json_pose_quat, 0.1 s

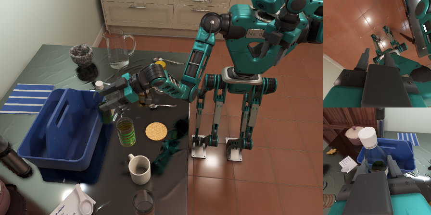R 459 -604 275, 23 -87 -43, -95 -30 10, 57. L 284 -27 370, 0 0 -100, -69 -73 0, 44. Camera 977 -349 874, -64 -6 -76, -10 100 0
{"right": {"position": [0.459, -0.604, 0.275], "rotation": [0.348, 0.698, -0.478, 0.404], "gripper": 0.057}, "left": {"position": [0.284, -0.027, 0.370], "rotation": [0.002, 0.930, -0.369, 0.001], "gripper": 0.044}}

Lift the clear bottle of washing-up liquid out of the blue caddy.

{"right": {"position": [0.462, -0.569, 0.276], "rotation": [0.332, 0.732, -0.413, 0.428], "gripper": 0.049}, "left": {"position": [0.292, -0.035, 0.368], "rotation": [0.010, 0.930, -0.369, 0.004]}}
